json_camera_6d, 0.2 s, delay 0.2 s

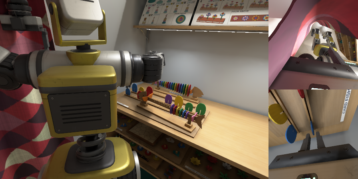R -49 -27 1165, -24 83 51, -63 27 -73, 20. L -397 -144 541, -3 92 38, 98 -5 21, 110. Base. Camera 520, 3 -92 -38
{"right": {"position": [-0.049, -0.027, 1.165], "rotation": [0.742, 0.494, -0.454, -0.627, 0.273, -0.729], "gripper": 0.020}, "left": {"position": [-0.397, -0.144, 0.541], "rotation": [-0.216, -0.381, 0.899, 0.976, -0.052, 0.213], "gripper": 0.110}, "base": [0.000, 0.000, 0.000]}

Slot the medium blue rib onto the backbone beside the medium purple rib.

{"right": {"position": [-0.049, -0.019, 1.168], "rotation": [0.744, 0.493, -0.451, -0.625, 0.276, -0.730], "gripper": 0.020}, "left": {"position": [-0.397, -0.144, 0.541], "rotation": [-0.216, -0.381, 0.899, 0.976, -0.052, 0.213], "gripper": 0.110}, "base": [0.000, 0.000, 0.000]}
